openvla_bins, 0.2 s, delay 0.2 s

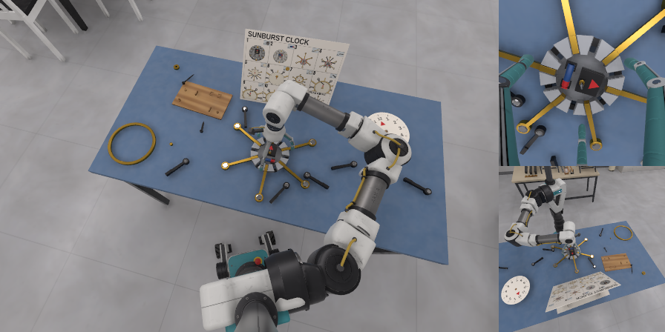R 89 -68 970, 1 36 93, 43 -84 33, 170, tips 0 -95 200, 74 44 203, -81 47 200. Base. Camera 1753, 0 -36 -93

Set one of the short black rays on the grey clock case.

128 128 128 128 128 128 254 128 128 128 128 128 128 128 128 128 128 128 128
